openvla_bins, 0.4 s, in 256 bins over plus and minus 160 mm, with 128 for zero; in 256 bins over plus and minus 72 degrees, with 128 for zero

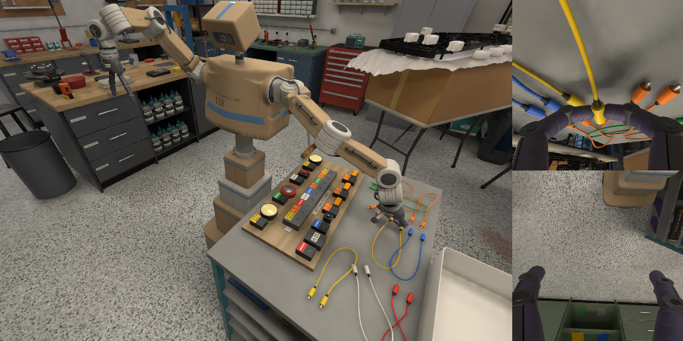R -554 -310 952, -2 81 59, 81 36 -47, 126, tips 0 -74 146, 0 74 147. L 538 195 901, 46 53 71, -48 -53 70, 8, tips 0 13 129, 0 -11 129. Base. Camera 1551, 0 -80 -60

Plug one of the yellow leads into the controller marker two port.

127 128 128 128 128 128 255 128 128 128 128 128 128 128 120 123 128 128 128 0 128 134 133 128 120 135 128 128 128
